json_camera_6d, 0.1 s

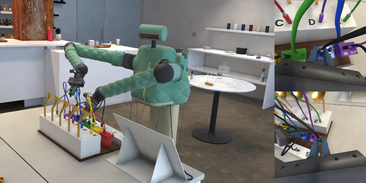R -461 13 2089, -26 83 -48, -95 -13 29, 12. L -370 167 1955, -65 76 -6, -38 -25 89, 23. Base. Camera 780, 6 -97 -25
{"right": {"position": [-0.461, 0.013, 2.089], "rotation": [-0.179, -0.535, -0.826, -0.948, -0.131, 0.291], "gripper": 0.012}, "left": {"position": [-0.370, 0.167, 1.955], "rotation": [-0.658, -0.602, -0.453, -0.381, -0.252, 0.889], "gripper": 0.023}, "base": [0.000, 0.000, 0.000]}

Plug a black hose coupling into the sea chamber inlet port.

{"right": {"position": [-0.447, 0.020, 2.092], "rotation": [-0.220, -0.534, -0.816, -0.927, -0.147, 0.346], "gripper": 0.000}, "left": {"position": [-0.366, 0.151, 1.953], "rotation": [-0.656, -0.604, -0.454, -0.381, -0.254, 0.889], "gripper": 0.023}, "base": [0.000, 0.000, 0.000]}
